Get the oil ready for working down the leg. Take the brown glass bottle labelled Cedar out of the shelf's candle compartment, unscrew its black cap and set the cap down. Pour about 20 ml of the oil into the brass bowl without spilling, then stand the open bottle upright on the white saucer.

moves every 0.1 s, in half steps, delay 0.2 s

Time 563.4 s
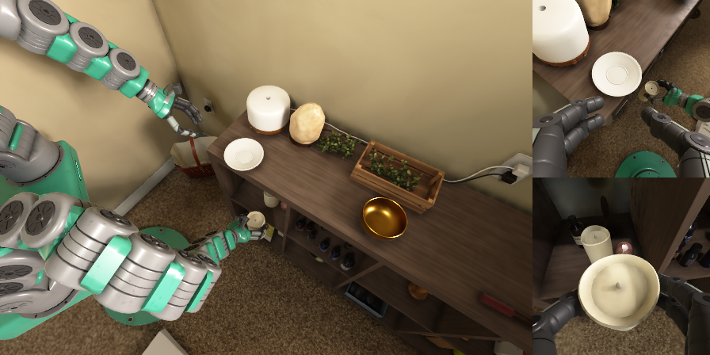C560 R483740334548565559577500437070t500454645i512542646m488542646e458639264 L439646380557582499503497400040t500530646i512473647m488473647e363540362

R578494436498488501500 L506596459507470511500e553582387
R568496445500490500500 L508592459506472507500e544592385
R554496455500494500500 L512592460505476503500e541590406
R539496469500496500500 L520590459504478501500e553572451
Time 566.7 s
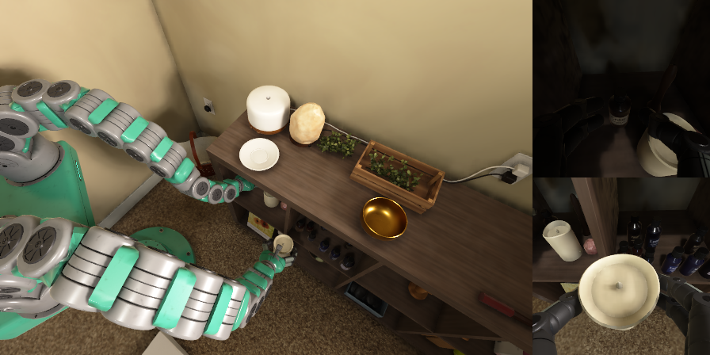C560 R509740311538566565586500449070t500454645i512542646m488542646e473632255 L485745396558553562573500432039t500528645i512472647m488472647e420650354

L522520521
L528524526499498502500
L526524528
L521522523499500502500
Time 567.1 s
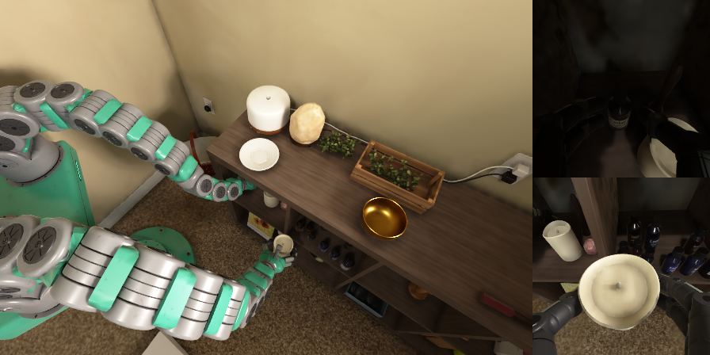C560 R509740311539566565586500449070t500454645i512542646m488542646e473632255 L489749400556555562574500433037t500527645i512473647m488473647e423655359

L516520523
L517514516
L514512515
L509512510
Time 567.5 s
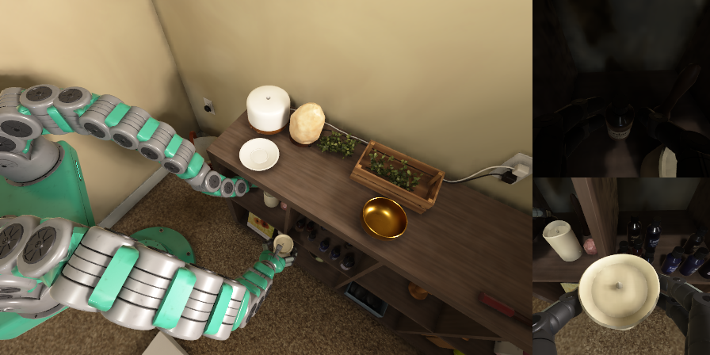C560 R509740311539566565586500449070t500454645i512542646m488542646e473632255 L493754404555556562575501433037t500527645i512473647m488473647e424659363

L504510507
L503506503
hold
hold
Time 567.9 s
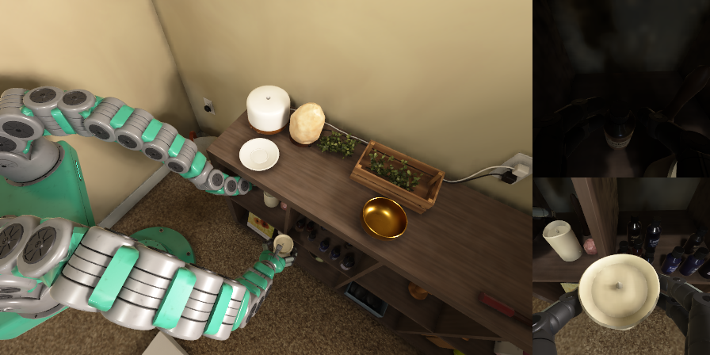C560 R509740311539566565586500449070t500454645i512542646m488542646e473632255 L495756407555556562575501433037t500527645i512473647m488473647e425662366

Lt500496500i500504500m500504500
Lt500495500i500505500m500505500
Lt500495500i500505500m500505500
Lt500495500i500505500m500505500
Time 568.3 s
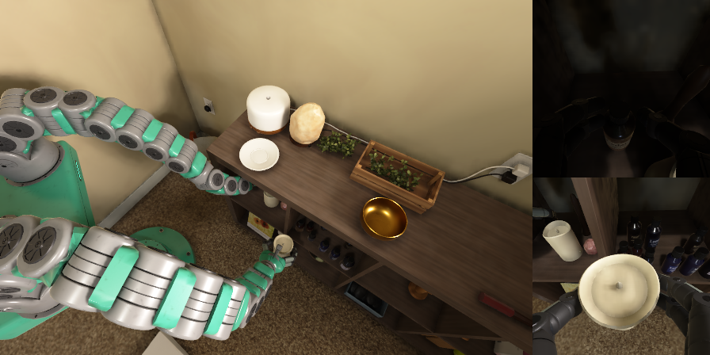C560 R509740311538566565586500449070t500454645i512542646m488542646e473632255 L495756407555556562574501433034t500526645i512475647m488475647e425662366

Lt500495500i500505500m500505500
Lt500495500i500505500m500505500
Lt500495500i500505500m500505500
Lt500499500i500501500m500505500
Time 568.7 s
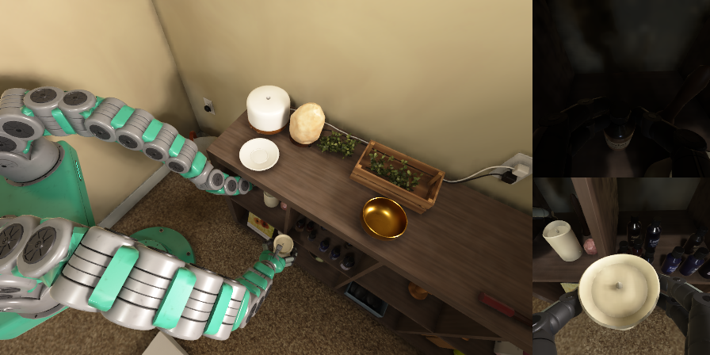C560 R509740311538566565586500449070t500454645i512542646m488542646e473632255 L495756407555556562574501433021t500519645i512481647m488481647e425662366

Lt500496499i500504499m500503499
Lt500489496i500509497m500507497
Lt500484493i500512495m500511495
Lm500510496
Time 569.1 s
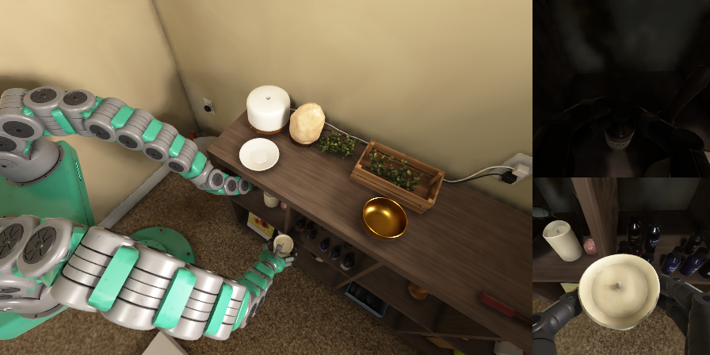C560 R509740311538566565586500449070t500454645i512542646m488542646e473632255 L495756407555556562574501433019t500518646i512482647m488483647e425662366

Lt500485493i500513495m500511496
Lt500485494
Lm500511496
Lt500485494i500514495m500512496
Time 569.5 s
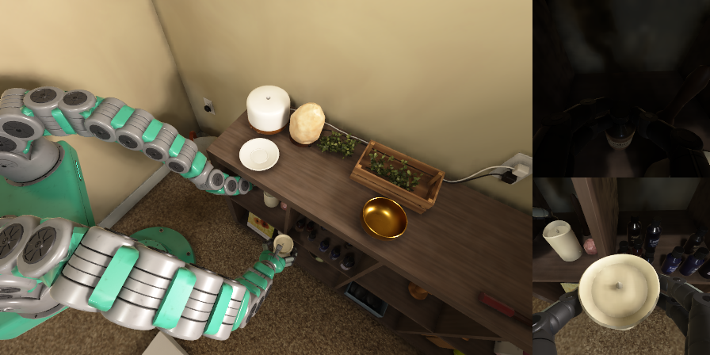C560 R509740311538566565586500449070t500454645i512542646m488542646e473632255 L495756407555556562574501433016t500516645i512482646m488484646e425662366

hold
Lt500484493
L498498501t500483493
L495496497i500515495
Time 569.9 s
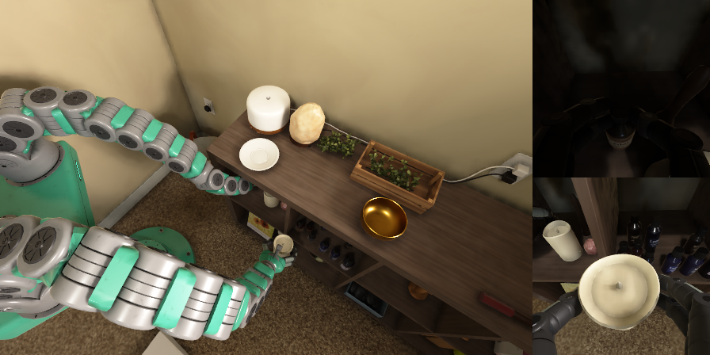C560 R509740311538566565586500449070t500454645i512542646m488542646e473632255 L495756407555556562574501433016t500516645i512483646m488484646e425662366

L492492494
L485490491
L476486488
L466482482
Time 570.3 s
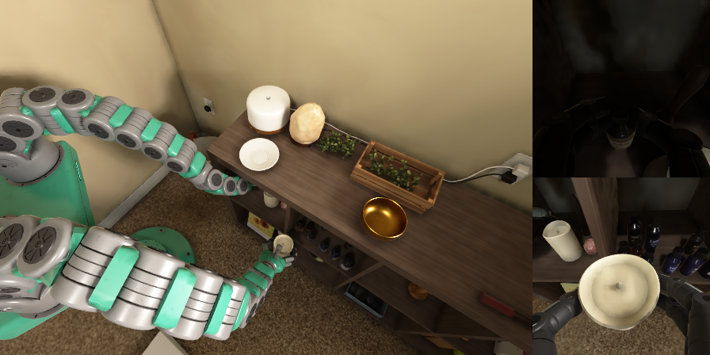C560 R509740311538566565586500449070t500454645i512542646m488542646e473632255 L494755406555556562574500433015t500516645i512482647m488484646e424661365

L459476471
L454474460502500501500
L450474453505500505500
L451472447506502507500
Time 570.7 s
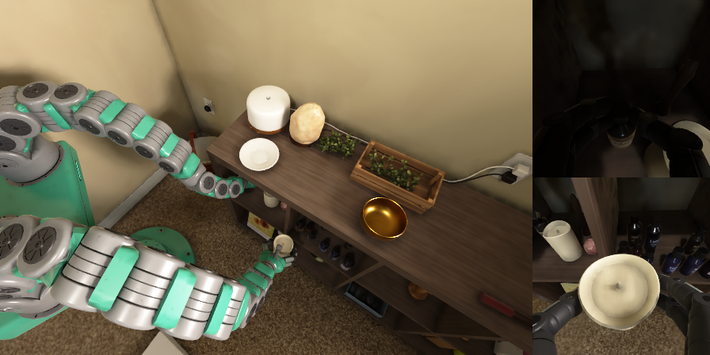C560 R509740311538566565586500449070t500454645i512542646m488542646e473632255 L486751401556556562574500433015t500516645i512482647m488484646e422655361

L453468438506504507500
L453464432506504507500
L456464429504506509500
L466460426503508510500
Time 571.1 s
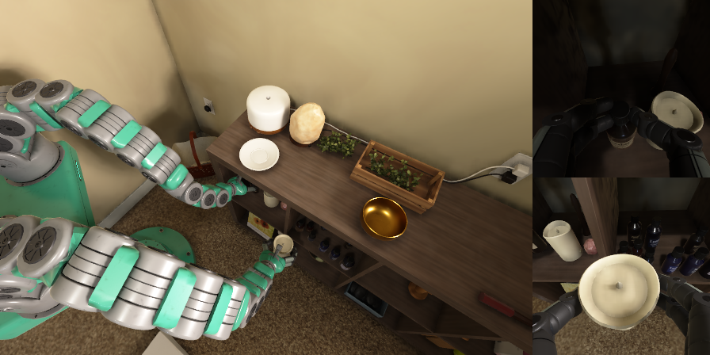C560 R509740311538566565586500449070t500454645i512542646m488542646e473632255 L475745389555556562572506431015t500516645i512483647m488484646e417647347

L472458427499510511500
L481454427494512510500
L490446430490514511500
L493442436489514513500
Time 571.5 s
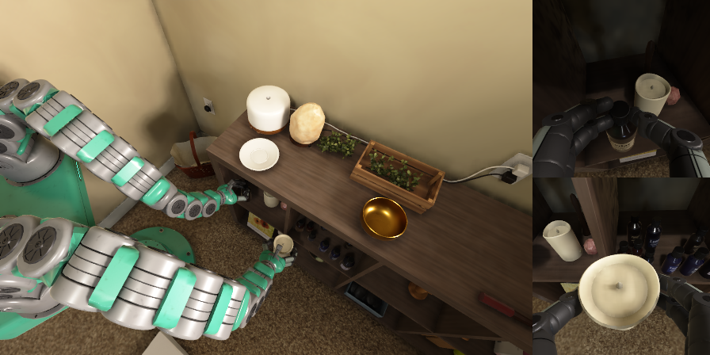C560 R509740311538566565586500449070t500454645i512542646m488542646e473632255 L468737374556559558566511425015t500516645i512483647m488484646e411637329

L499432440489514513500
L500424444489514511500
L498420453491514513500
L499416459492514510500
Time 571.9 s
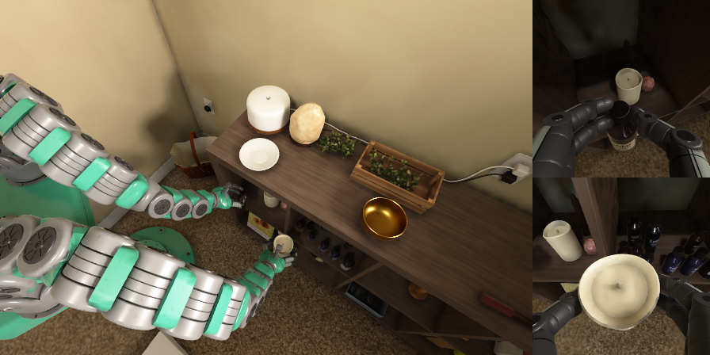C560 R509740311538566565586500449070t500454645i512542646m488542646e473632255 L467724360556568547556510418015t500516645i512483647m488484646e404621319

L502416462494514510500
L503416466496516507500
L506416469496518507500e481416507
R498498501 L511416472498518507500
